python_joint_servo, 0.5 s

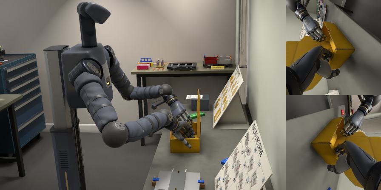R joints 42 51 -70 115 44 -37 -35, 495 -104 50, 60 -1 -80, 1 100 0, 44, tips 14 17 125, 21 76 125, 4 77 126, -13 76 121, -28 77 109. L joints 16 37 -35 115 48 -54 -60, 494 108 50, 60 0 -80, 0 100 0, 43, tips 15 -18 124, 21 -76 125, 4 -76 125, -12 -76 122, -27 -78 109. Torso joints 712. Base. Camera 447 -1646 736, -9 96 -28, 100 8 -6
right.servo_j([0.728, 0.883, -1.213, 2.014, 0.764, -0.639, -0.617])
right.gripper.move(0.044)
right.move_thumb(0.014, 0.017, 0.125)
right.move_index(0.021, 0.076, 0.125)
right.move_middle(0.004, 0.077, 0.126)
right.move_ring(-0.013, 0.076, 0.121)
right.move_little(-0.028, 0.077, 0.109)
left.servo_j([0.281, 0.641, -0.609, 2.016, 0.833, -0.949, -1.053])
left.gripper.move(0.043)
left.move_thumb(0.015, -0.018, 0.124)
left.move_index(0.021, -0.076, 0.125)
left.move_middle(0.004, -0.076, 0.125)
left.move_ring(-0.012, -0.076, 0.122)
left.move_little(-0.027, -0.078, 0.109)
torso.move(0.712)
base.move(0.000, 0.000, 0.000)

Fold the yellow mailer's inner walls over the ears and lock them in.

right.servo_j([0.942, 0.858, -1.223, 1.946, 1.317, -0.904, -0.698])
right.gripper.move(0.045)
right.move_thumb(0.015, 0.016, 0.125)
right.move_index(0.020, 0.076, 0.125)
right.move_ring(-0.013, 0.077, 0.121)
right.move_little(-0.028, 0.078, 0.109)
left.servo_j([0.496, 0.611, -0.607, 1.952, 1.121, -1.315, -0.876])
left.gripper.move(0.044)
left.move_thumb(0.015, -0.018, 0.125)
left.move_middle(0.004, -0.077, 0.125)
left.move_ring(-0.012, -0.077, 0.122)
left.move_little(-0.027, -0.079, 0.109)
base.move(0.000, 0.000, 0.001)
